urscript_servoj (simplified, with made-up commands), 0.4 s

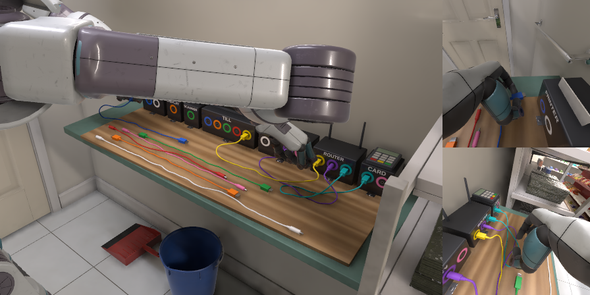R joints 92 53 -110 106 -133 95 -20, 650 -384 108, 27 -3 -96, -5 -100 2, 12, tips 24 35 133, 26 81 135, 8 54 93. L joints 99 43 -126 100 -129 89 5, 682 369 81, 46 13 -88, 26 -97 0, 5, tips 26 -38 133, 27 -71 136, 9 -56 78. Torso joints 557. Base. Camera -223 -839 730, 66 55 -51, 64 -77 0
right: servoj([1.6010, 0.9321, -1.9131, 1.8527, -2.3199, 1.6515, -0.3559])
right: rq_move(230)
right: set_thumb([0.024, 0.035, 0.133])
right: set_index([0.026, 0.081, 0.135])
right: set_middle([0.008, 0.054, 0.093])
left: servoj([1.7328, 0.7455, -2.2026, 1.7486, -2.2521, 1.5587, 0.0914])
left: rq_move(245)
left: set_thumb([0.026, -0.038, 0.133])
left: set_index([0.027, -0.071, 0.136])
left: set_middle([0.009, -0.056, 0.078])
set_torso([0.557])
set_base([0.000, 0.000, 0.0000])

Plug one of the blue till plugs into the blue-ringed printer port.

right: servoj([1.6011, 0.9329, -1.9131, 1.8546, -2.3203, 1.6519, -0.3549])
right: set_thumb([0.024, 0.036, 0.133])
left: servoj([1.7260, 0.7084, -2.2325, 1.7175, -2.3129, 1.4656, 0.0238])
left: rq_move(255)
left: set_thumb([0.028, -0.054, 0.126])
left: set_index([0.031, -0.055, 0.126])
left: set_middle([0.009, -0.057, 0.078])
set_base([0.000, 0.000, -0.0001])
